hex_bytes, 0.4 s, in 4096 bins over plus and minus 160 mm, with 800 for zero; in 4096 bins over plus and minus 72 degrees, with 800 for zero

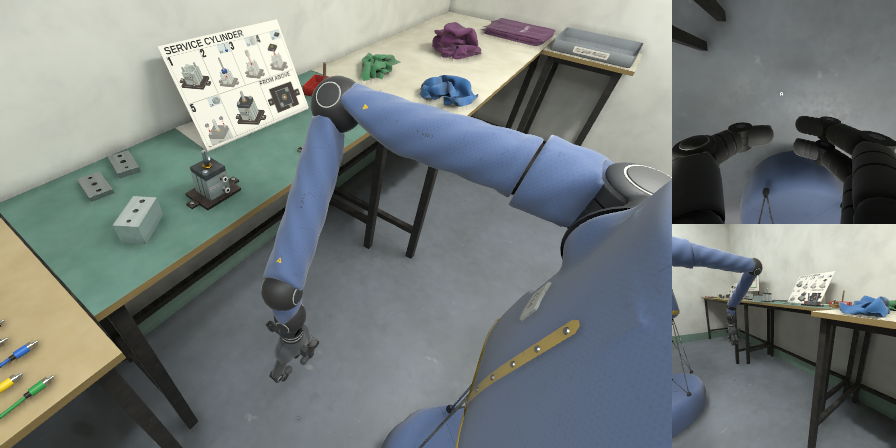R -79 1024 476, 0 100 1, 62 -1 79, 24, tips 0 -24 159, 15 22 160, -15 22 160. Base. Camera 1420, 3 69 72, 100 -4 0

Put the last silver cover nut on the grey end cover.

7F9800CD3800800800D7F800800800800800800800800800800800800
